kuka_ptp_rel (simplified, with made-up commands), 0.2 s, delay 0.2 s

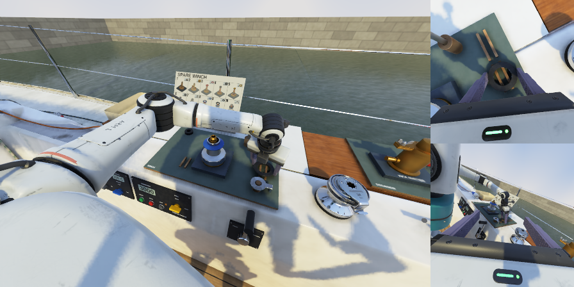R joints -34 30 69 129 -40 88 -64, 258 -301 275, 49 87 -7, 86 -46 21, 128. L joints 86 24 -95 87 -112 72 62, 581 87 35, 34 -3 -94, -9 -100 0, 83. Torso joints 306. Base. Head 33 40. Camera 141 46 494, 64 41 -65, 54 -84 0

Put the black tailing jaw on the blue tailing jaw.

R: PTP_REL {A1 0.00, A2 0.01, A3 -0.06, A4 0.06, A5 -0.06, A6 -0.06, A7 0.01}
L: PTP_REL {A1 3.25, A2 3.98, A3 1.03, A4 3.95, A5 2.88, A6 2.28, A7 -1.08}
L: GRIP(76.7)
